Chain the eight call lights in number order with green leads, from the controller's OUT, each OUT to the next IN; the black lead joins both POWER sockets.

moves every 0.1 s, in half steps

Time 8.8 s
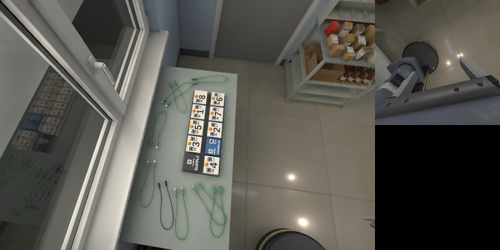C568 R685726216500600499530500595110e691687135

hold
B501498500
B504494501
B509489502
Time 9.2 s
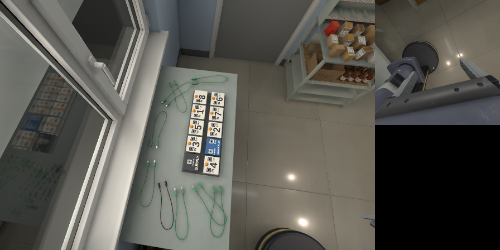C568 R684726218500600500530500596110e691687136

B514483503
B519477504
B522471505
B526466506
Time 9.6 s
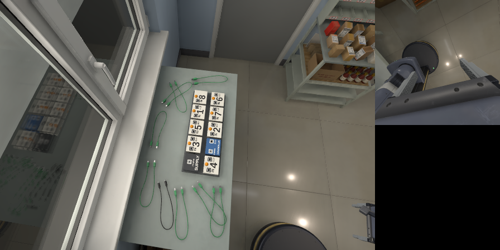C568 R678726230500600500528500596110e686687147

B530462507
B533458508
B536455508
B539451509
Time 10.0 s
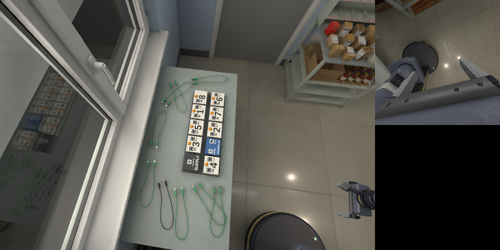C568 R667726252500600500526500597110e678687168

B540449509
B542445510
B544444510
B545444510
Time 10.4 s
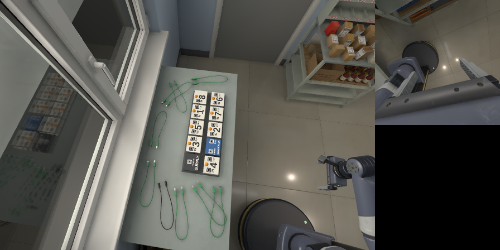C568 R652726279500600499523500597110e666687195

B545443510
B545443510
B543445510
B542446510
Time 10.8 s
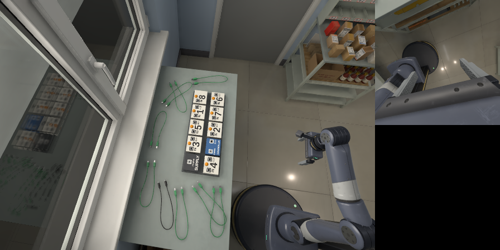C568 R636726306500600500520500598110e652687223

B541448509
B539451509
B537454508
B533458507
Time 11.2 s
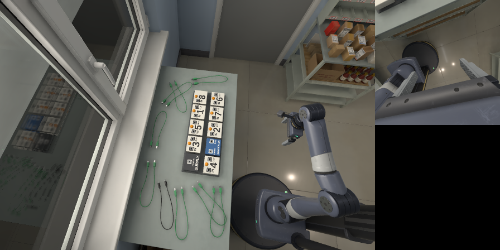C568 R621726330500600499518500598110e639687247

B530462507
B526466506
B523470505
B519476504
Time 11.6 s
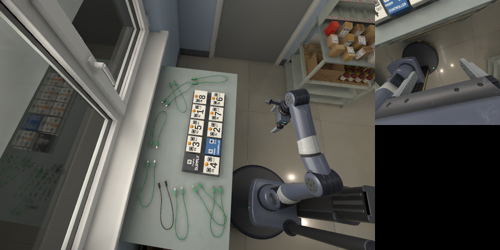C568 R611726345500600499516501599110e630687264

B514482504
B509488503
B505493501
hold
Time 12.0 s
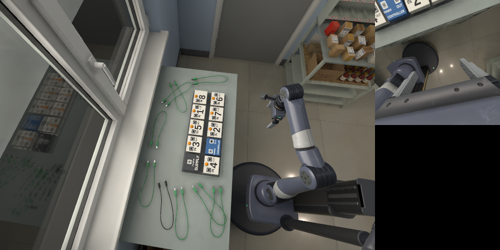C568 R608726350500600499515501599110e626687270

hold
hold
hold
hold
R491500492500500500460
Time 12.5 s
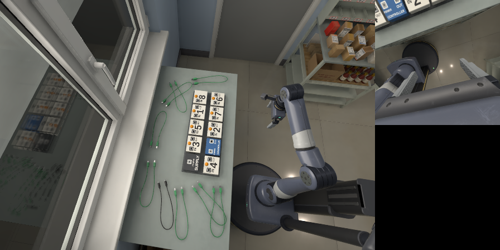C568 R608726350500600499515500599110e626687270

R480504481500498500460
R460508464501496498460
R443512448503492497460
R428520434508484493460
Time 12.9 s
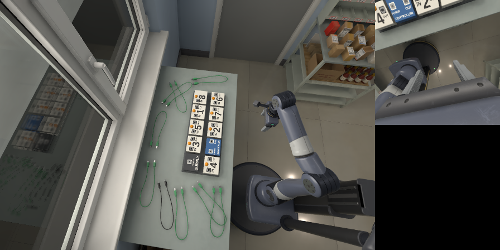C568 R598728341503600502510498599074e627687265

R422526428512478490460
R419526426513470488460
R425526433514466485500
R428526436516464485500
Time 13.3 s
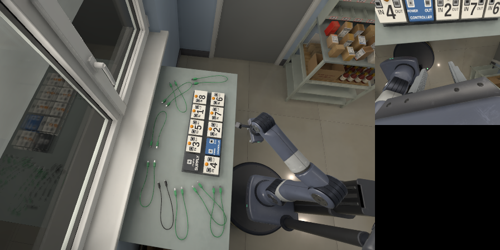C568 R581734326512598514487487598051e631686257

R431526437516462485500
R431526437516462485500
R428530436516462483500
R426532435516460483500
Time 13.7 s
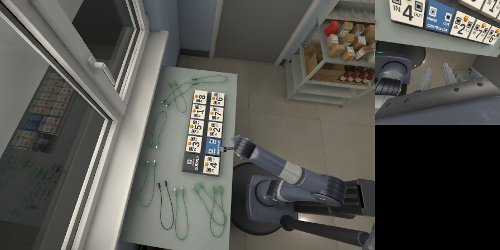C568 R566740312517593531457479588030e633686258

R422532429518456482500
R417534425520454482500
R412538422521452479500
R411540420521452479500
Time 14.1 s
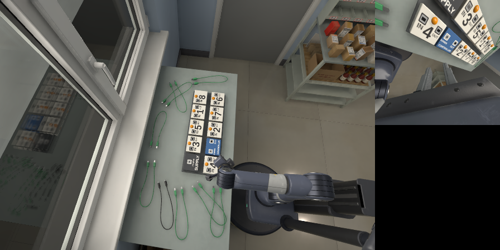C568 R548748295516584552426476563030e623687260

R411540418521452479500
R411538418521450479500
R409540419523450479500
R409540419523450479500
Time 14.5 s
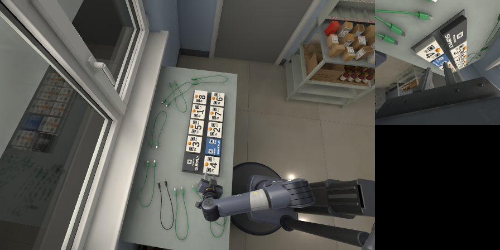C568 R528756277507571570406482528030e605690255

R411540420521450479500
R411542420519452480500
R412542422518458482500
R410546423516466485500
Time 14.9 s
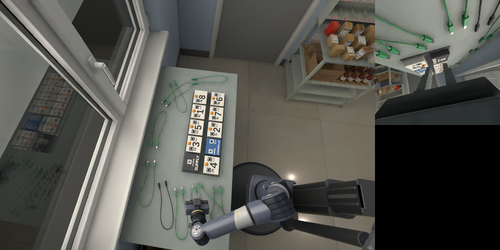C568 R508766259491560579400495493030e588697244

R414550430511474488500
R429556452505484494500
R449554478502494499500
R472546498500498500500
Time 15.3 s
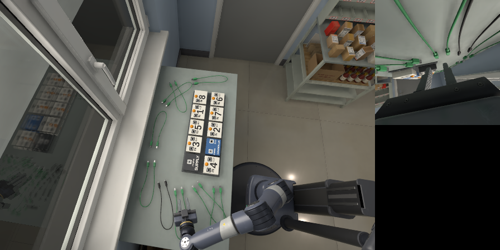C568 R494778249486557581401500483030e574709235

R490530509
R498514509
hold
hold
hold
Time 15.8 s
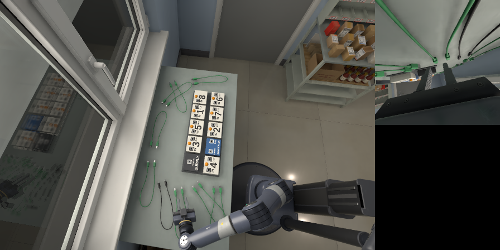C568 R494780250486557581402500482030e572711235

hold
hold
R503496503
R504496505
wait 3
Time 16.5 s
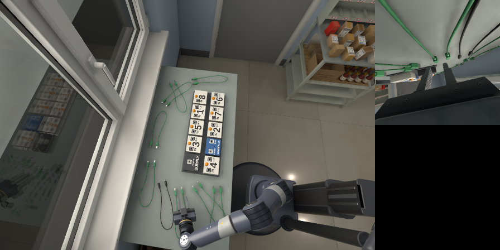C568 R494780251486557581402500482030e572711235

R502502508
R503504518
R504508528500498500500
R502514533
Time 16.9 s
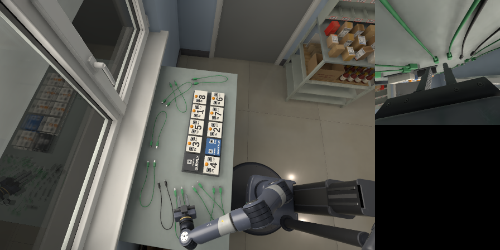C568 R494782255485557580402500482030e572710236

R500520534
R498524528
R498522520
R500520515
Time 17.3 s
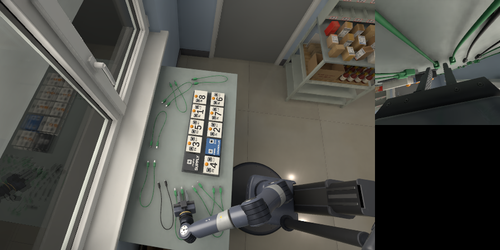C568 R493787260485557581402500482030e571710238

R500516508
R501510504
hold
hold
R502502501500500500470
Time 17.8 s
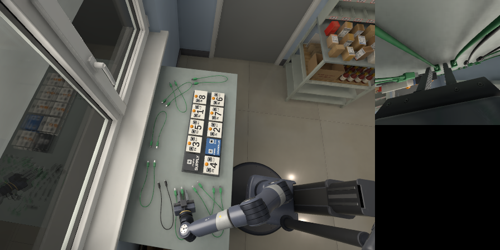C568 R493789260485557581402500481030e570711239

hold
hold
hold
hold
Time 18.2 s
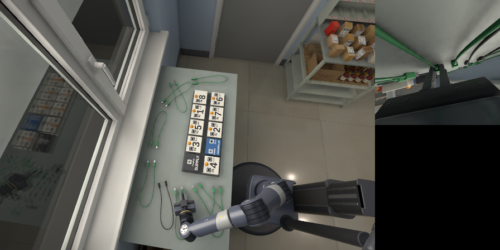C568 R494789260485557581402500482012e570711238

hold
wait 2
R501488502
R502474506
R510448518496500501500
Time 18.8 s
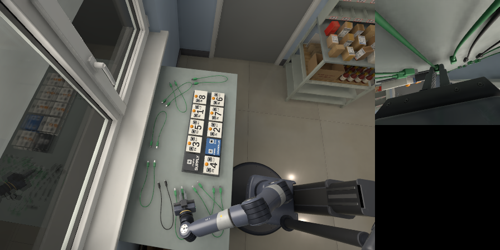C568 R494785261485558580402500481012e571710239

R522432531492500500500
R538432555475504501500
R551438581458508500500
R556454588446510500500
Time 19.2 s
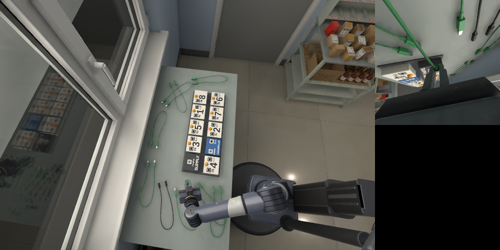C568 R502771275488575565401496486012e584699250

R555468584441510499500
R552476582441510499500
R552478582439510500500
R551482581441510499500
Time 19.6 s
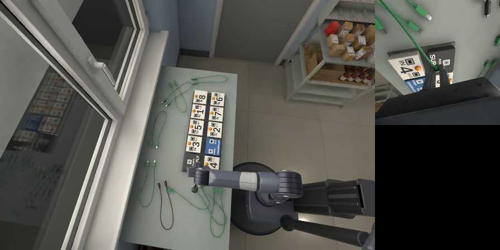C568 R514767293492596527400493496012e599692263

R551484579443508498500
R551486579443508498500
R551488581441510499500
R552490582441510499500
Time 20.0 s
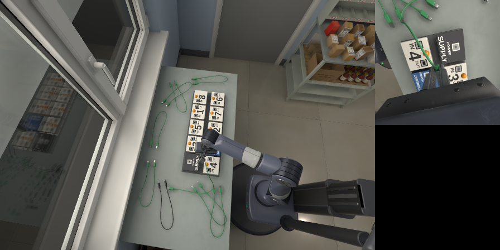C568 R525764310493598484400494506012e601692275

R555492586441510499500
R558496589443510498500
R559504593448508499500
R550528577465506500500
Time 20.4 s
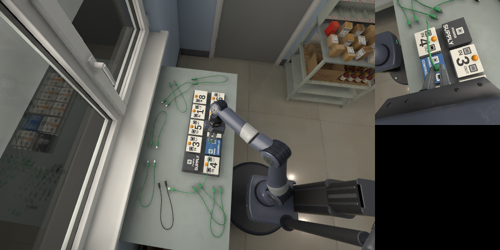C568 R537764330491584447401499515012e597700295

R534550550483502499500
R517548522
R506534507
R500516500
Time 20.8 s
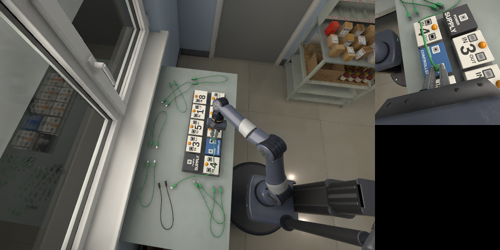C568 R540773334491582443401500515012e596705303

hold
hold
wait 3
R501500496
hold
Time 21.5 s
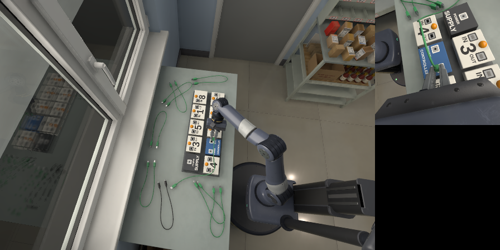C568 R540773334492582443401500515012e595705303

hold
hold
R498500499498500501500
R495504497496498499500
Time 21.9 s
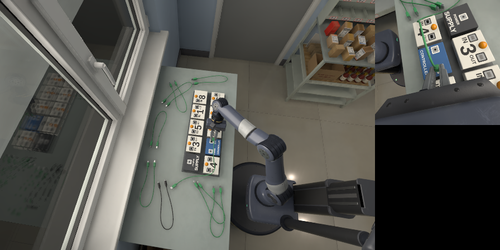C568 R539773334492581442401500515012e595705303

R495506497496498499500
R497506497496498501500
R499508498498498501500
R500512500
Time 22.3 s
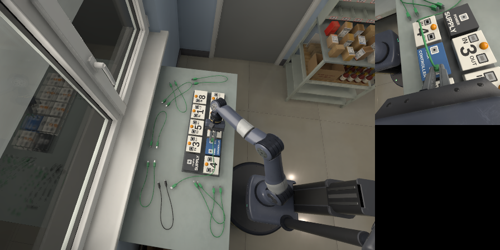C568 R538775333493580441401501513012e594706305

R500514500
R501514498
R501514498
R500518500
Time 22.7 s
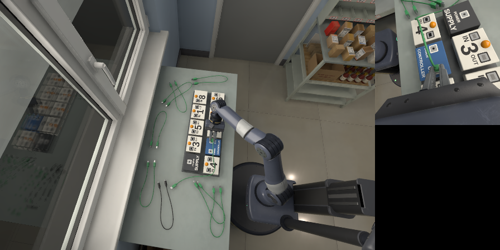C568 R538778333492580441401500513012e593707305

R500520500
R500524500
R499524498
R499522498
hold
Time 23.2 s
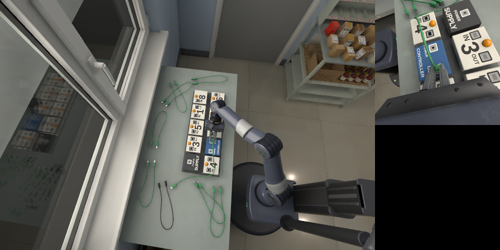C568 R538779334492580440401500513012e593707306

hold
R501516498
R501508498
R501500498
R501494498
R501490498
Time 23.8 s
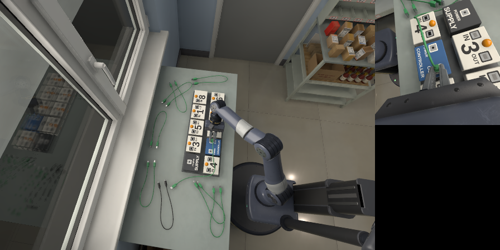C568 R538779333493580441401500513012e593707305

R502488499
hold
R502488499
hold
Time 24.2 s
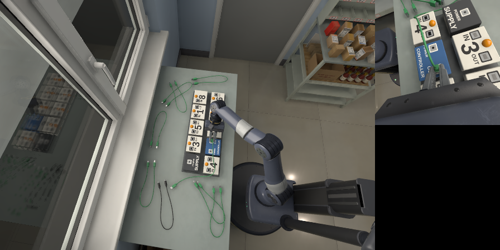C568 R538779333493581441401501513012e593707305

hold
R502500499
R502510499
R502516499
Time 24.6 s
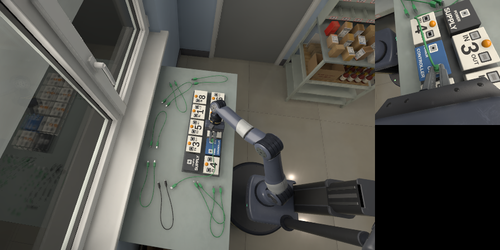C568 R538778333492580441401500513012e593707305

R502520499
hold
hold
R499510498
R499506498501500498520
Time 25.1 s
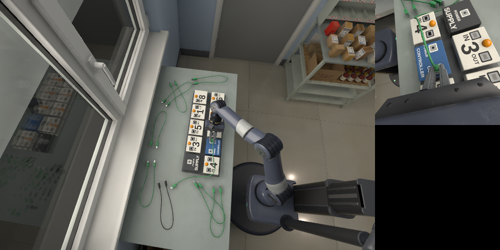C568 R538779333492580440401500513012e593707306

R501502498
R501498498
hold
R501496502
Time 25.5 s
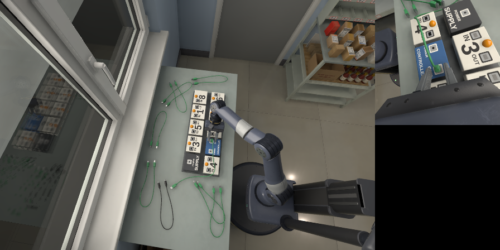C568 R538779333493580441401501513032e593707305

R502490508503502503500
R505478515506504505500
R506456525511504509500
R505434538516506512500
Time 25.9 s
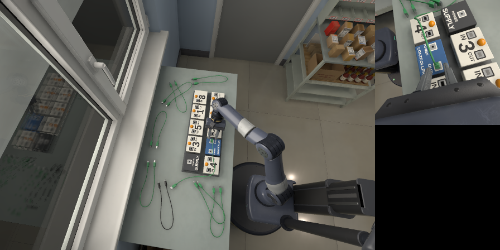C568 R539774337489582444401497515032e595705304

R507410544524508516500
R507398544527508519500
R507402536524506518500
R505416530521504515500
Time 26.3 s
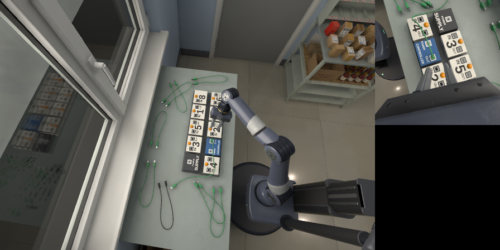C568 R540753346475588461404481518032e602700299

R503442518516504510500
R503464510510502505500
R501484504
hold
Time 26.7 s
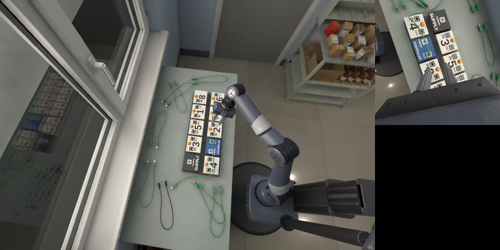C568 R540745349470590468405475518032e604698297

hold
hold
hold
R498490492
R492478486500504500500
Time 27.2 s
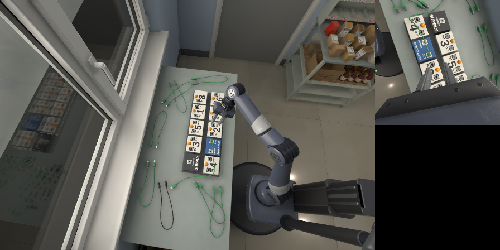C568 R540743348470590468405475518032e604698297

R483462472496510499500
R475452459493520496500
R467448447488532493500
R464450442481544491500
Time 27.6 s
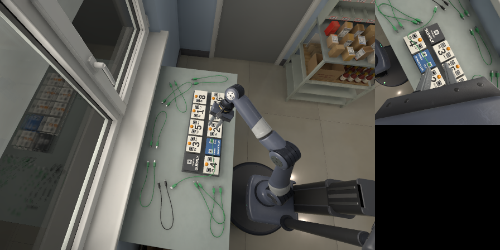C568 R534733339468589468409481538032e604696293

R465462446478550488500
R468472451475552487500
R472478454475552487500
R472482456475552487500
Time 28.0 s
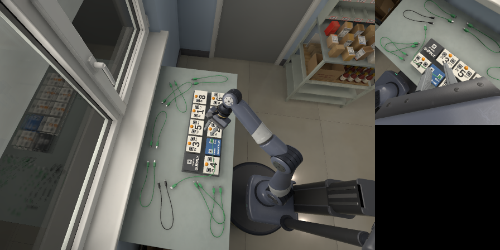C568 R527727328463587466430499572032e604695288

R472486454473552487500
R472490454473552485500
R472492454473550485500
R472494454473550485500
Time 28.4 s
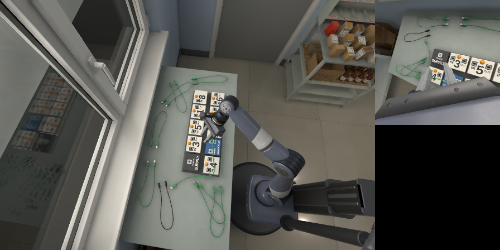C568 R520726318459584464463521591032e604693283

R472496456473548485500
R472500454470548484500
R472504456470550484500
R472506456470548482500
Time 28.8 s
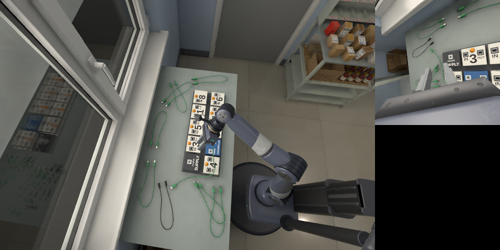C568 R514726308456581462502543590032e605692279

R472508456470548482500
R473510458470548482500
R475512458470546482500
R475516459470546482500
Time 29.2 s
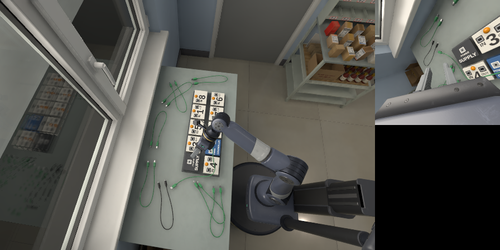C568 R508729299453579460538559571032e605691276

R476520461470546482500
R476522461469546480500
R476526463467546481500
R478530467467546481500
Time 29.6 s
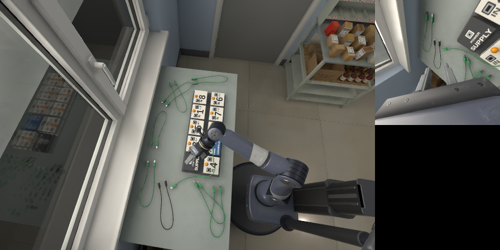C568 R502734291450576458567564537032e605691274

R480532468469546480500
R483534470468544478500
R483536472466544479500
R484538476466544479500
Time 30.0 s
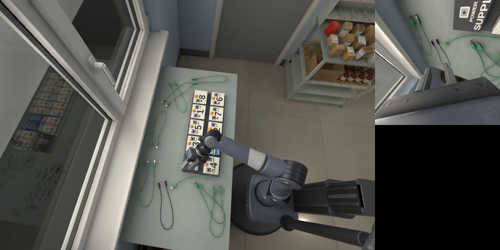C568 R498742284448574457583556497032e604691272

R484540476468544478500
R485542477468544478500
R487542479468544478500
R488542481468544478500
